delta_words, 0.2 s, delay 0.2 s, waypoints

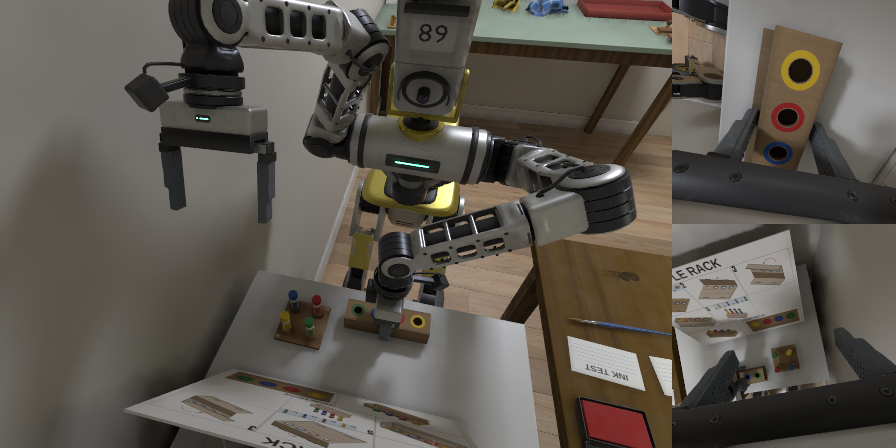R -150 304 324, -8 90 -43, -97 3 24, 110. L 92 666 359, 0 100 -2, -22 -2 -97, 60. Base. Camera 689, -1 72 69, 100 2 0

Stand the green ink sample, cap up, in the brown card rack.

R away 1 L right 0 tipaway 0 B499500500
